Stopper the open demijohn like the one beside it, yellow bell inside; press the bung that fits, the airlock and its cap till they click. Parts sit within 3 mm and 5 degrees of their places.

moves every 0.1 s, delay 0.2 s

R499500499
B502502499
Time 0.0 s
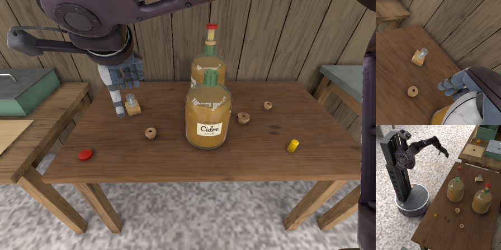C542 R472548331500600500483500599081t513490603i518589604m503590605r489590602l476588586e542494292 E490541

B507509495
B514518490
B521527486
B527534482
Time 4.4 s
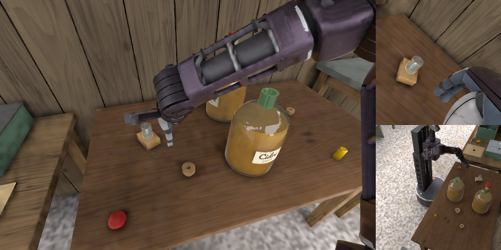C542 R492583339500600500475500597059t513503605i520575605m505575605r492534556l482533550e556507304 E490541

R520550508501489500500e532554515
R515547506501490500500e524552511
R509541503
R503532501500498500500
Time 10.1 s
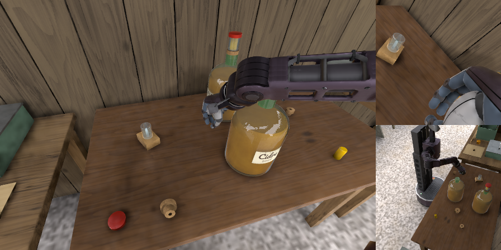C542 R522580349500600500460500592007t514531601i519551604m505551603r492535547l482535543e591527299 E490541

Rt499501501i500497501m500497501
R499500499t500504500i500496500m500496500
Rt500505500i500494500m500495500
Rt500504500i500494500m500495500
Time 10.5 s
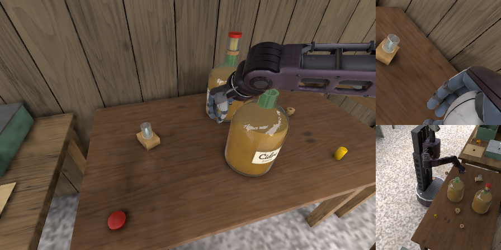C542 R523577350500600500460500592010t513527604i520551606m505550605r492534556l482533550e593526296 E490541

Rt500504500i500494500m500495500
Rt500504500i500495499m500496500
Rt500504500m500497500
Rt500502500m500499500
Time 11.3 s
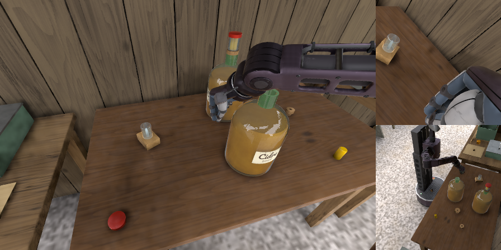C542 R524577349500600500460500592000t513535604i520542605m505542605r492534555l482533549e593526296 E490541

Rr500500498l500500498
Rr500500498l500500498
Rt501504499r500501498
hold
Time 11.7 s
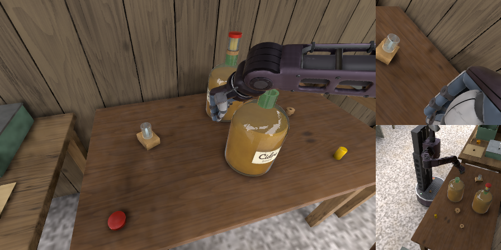C542 R524577349500600500460500592000t512535604i520541605m505541605r492534552l482533547e593526296 E490541

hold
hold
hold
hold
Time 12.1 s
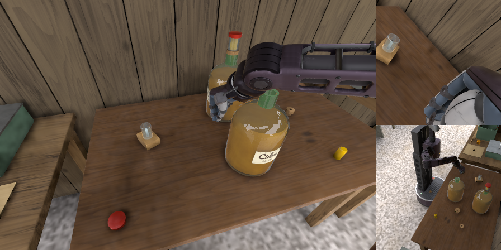C542 R524577349500600500460500592000t513535604i520542605m505541605r492535551l482533546e593526296 E490541

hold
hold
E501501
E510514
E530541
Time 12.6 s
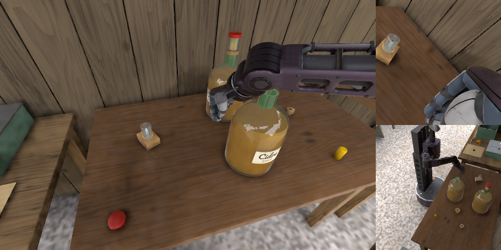C542 R524577349500600500460500592000t513535604i520542605m505541605r492535551l482533546e593526296 E490541

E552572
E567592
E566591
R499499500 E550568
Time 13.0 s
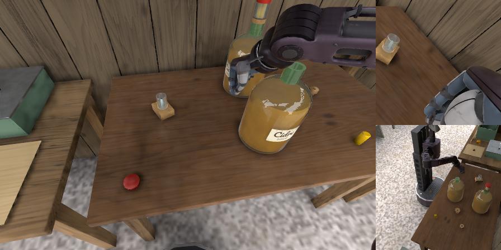C552 R539574348500600500473500596000t513535604i520542605m505541605r492535551l482533546e600524286 E498552

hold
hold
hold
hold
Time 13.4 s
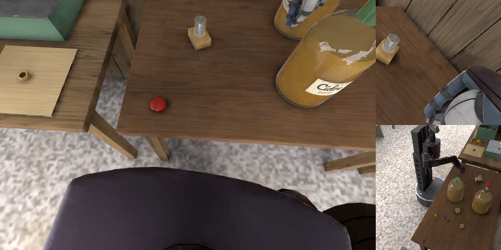C568 R561571342500600500493500600000t513535604i520542605m505541605r492535551l482533546e608520269 E510568

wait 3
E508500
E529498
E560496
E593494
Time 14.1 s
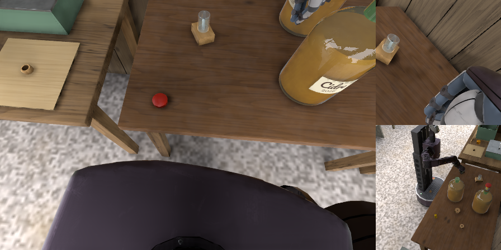C569 R563571341500600500495500600000t513535604i520542605m505541605r492535551l482533546e609520267 E511569

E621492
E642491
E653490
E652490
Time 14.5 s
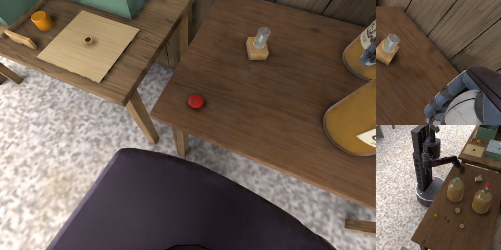C567 R597571310500600500534500594000t513535604i520542605m505541605r492535551l482533546e611520224 E534567

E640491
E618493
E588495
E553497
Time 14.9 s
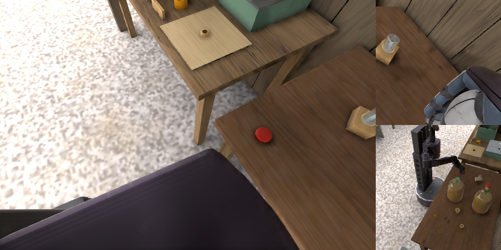C565 R620571239500600500583500556000t513535604i520542605m505541605r492535551l482533546e580521162 E570565

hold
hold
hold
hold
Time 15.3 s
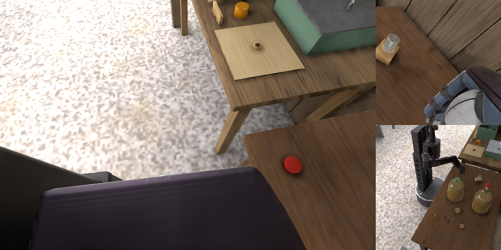C564 R617571211500600500594500534000t513535604i520542605m505541605r492535551l482533546e560521146 E584564

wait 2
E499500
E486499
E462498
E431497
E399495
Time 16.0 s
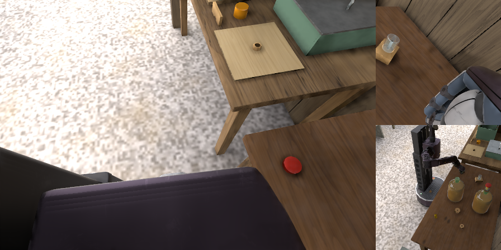C564 R618571214500600500593500536000t513535604i520542605m505541605r492535551l482533546e562521147 E582564

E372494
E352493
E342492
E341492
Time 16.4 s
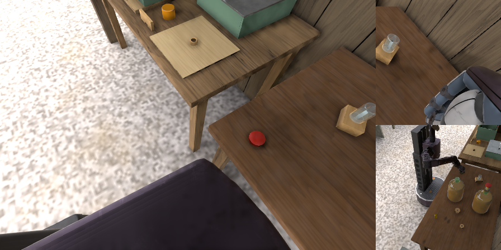C563 R618572263500600500570500572000t513535604i520542605m505541605r492535551l482533546e594521179 E558563

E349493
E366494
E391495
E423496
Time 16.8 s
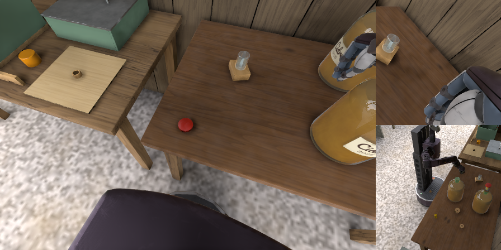C561 R584572323500600500518500598000t513535604i520542605m505541605r492535551l482533546e612522240 E524561

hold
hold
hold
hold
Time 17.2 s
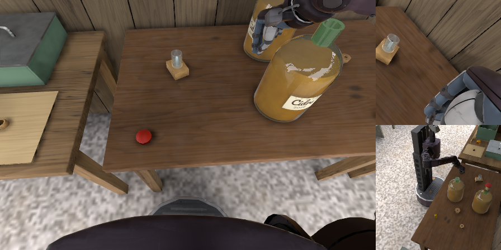C560 R545572348500600500478500597000t513535604i520542605m505541605r492535551l482533546e603522282 E501560

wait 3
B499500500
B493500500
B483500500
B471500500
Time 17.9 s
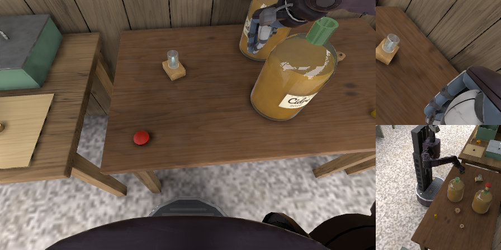C560 R543572348500600500477500597000t513535604i520542605m505541605r492535551l482533546e602522284 E500560

B461500501
B452500501
B445500501
B439500501
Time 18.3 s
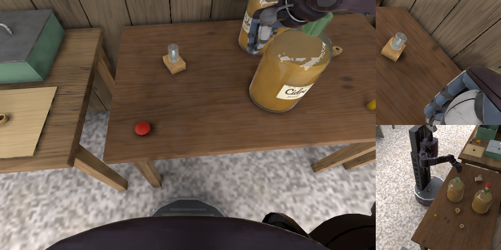C560 R543572348500600500477500597000t513535604i520542605m505541605r492535551l482533546e602522283 E500560

B434500501
B433500500
B431500500
B433500501
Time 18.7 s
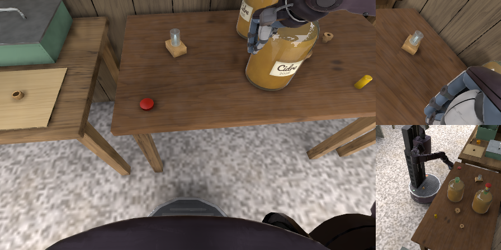C560 R543572348500600500477500597000t513535604i520542605m505541605r492535551l482533546e602522283 E500560

B437500501
B441500501
B447500501
B455500501
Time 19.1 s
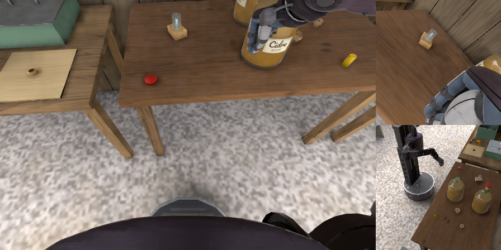C560 R543572348500600500477500597000t513535604i520542605m505541605r492535551l482533546e602522281 E500560

B465500500
B475500500
B487500500
hold
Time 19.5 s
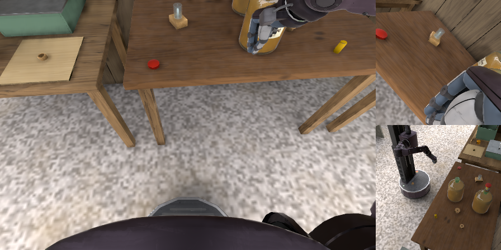C560 R543572348500600500477500597000t513535604i520542605m505541605r492535551l482533546e602522285 E500560

hold
hold
hold
R499499498
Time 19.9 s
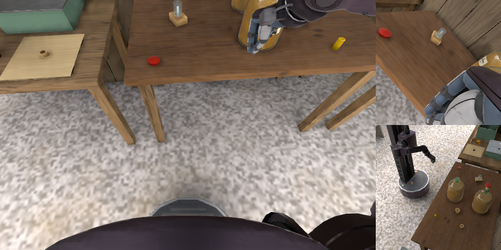C560 R543572348500600500477500597000t513535604i520542605m505541605r492535551l482533546e602522284 E500560

hold
hold
R497501498499500500500t500503499m500499499
R494502495497499499500t500496501i501506502m500507502r500500501l500500501
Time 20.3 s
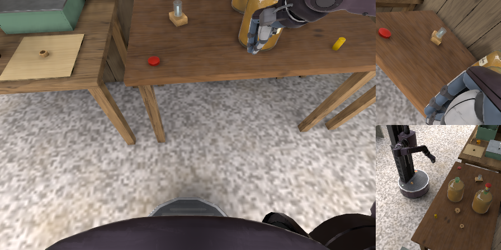C560 R543572348500600500477500597000t513535604i520542605m505541605r492535551l482533546e602522284 E500560

R489503491493498498500t500479502i502522503m501523503r500499502
R484505488490497498500t500467501i501531501m501531501r500498503l500499502
R479507484486496497500t500471499i499525498m500529498r500499503l501499502
R476509480484496497500i498519497
